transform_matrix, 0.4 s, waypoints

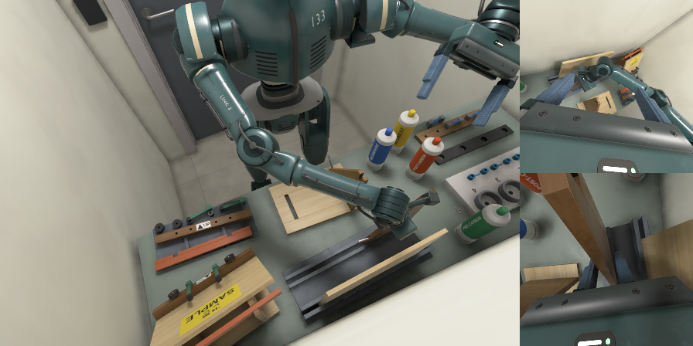R 501 178 106, -10 39 -91, 97 22 -1, 30. L 420 216 442, 56 -58 -59, -44 -81 38, 110. Base. Camera 707 -159 842, -52 2 -86, 21 97 -10
right matrix: -0.202 0.974 -0.098 0.501 0.892 0.225 0.392 0.178 0.404 -0.008 -0.915 0.106; gripper: 0.030
left matrix: 0.702 -0.443 0.557 0.420 -0.050 -0.811 -0.582 0.216 0.710 0.381 -0.592 0.442; gripper: 0.110
base: 0.000 0.000 0.000

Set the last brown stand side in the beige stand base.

right matrix: -0.202 0.975 -0.095 0.501 0.892 0.224 0.392 0.181 0.404 -0.006 -0.915 0.101
